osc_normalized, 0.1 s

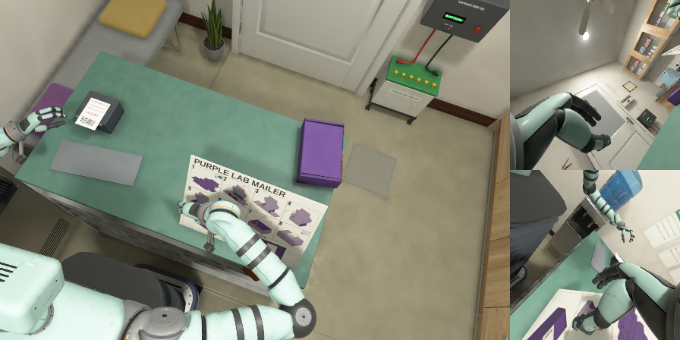R 348 -173 1063, 10 0 -100, 17 98 2, 60, tips 13 3 104, 18 75 105, 3 75 105. L 505 330 1078, 65 -59 -48, -36 32 -88, 26, tips 12 -20 105, 18 -59 105, 3 -58 105. Base. Camera 118 -348 2101, 38 5 -92, 30 -95 8

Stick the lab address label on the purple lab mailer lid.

[-0.002, -0.002, 0.000, 0.000, 0.000, 0.000, -0.51, 0.000, 0.000, 0.000, 0.000, 0.000, 0.000, 0.000, 0.000, 0.000, 0.000, 0.000, -0.140, 0.017, -0.002, 0.011, 0.35, 0.000, 0.000, 0.000, 0.000, 0.000, 0.000, 0.000, 0.000, 0.000, 0.000, 0.000, 0.000]
